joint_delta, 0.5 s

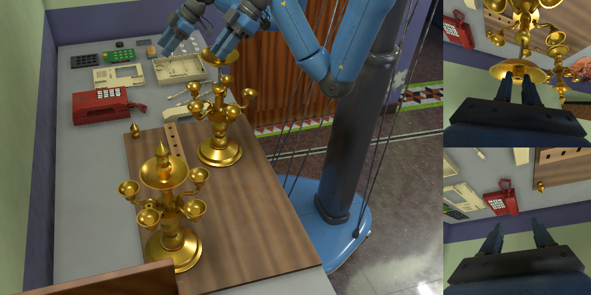R joints 0 -5 124 0 -79 0, 526 -215 267, 65 0 -76, 0 100 0, 59. L joints -43 1 143 -34 -112 31, 414 60 380, 65 11 -76, -17 99 0, 23. Torso joints 793. Base. Camera 689 1064 955, -20 -72 -66, -96 27 0

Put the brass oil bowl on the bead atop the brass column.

R500500500500500500500 L501492495503512507477 B500500500
